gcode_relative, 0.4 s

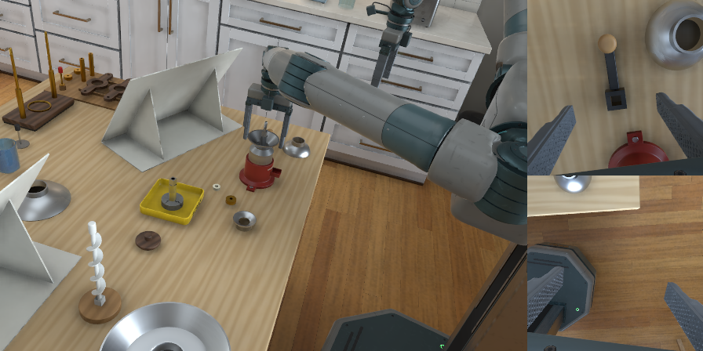R 419 -369 258, 0 0 -100, 0 -100 0, 128. L 671 -146 54, -1 0 -100, -98 -21 1, 102. Base. Camera 218 970 791, 29 -76 -59, -88 -45 14

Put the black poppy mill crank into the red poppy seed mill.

T2 G91 G1 X0.5 Y0.0 Z-13.1 A0.1 B0.1 C-0.5 S62.3
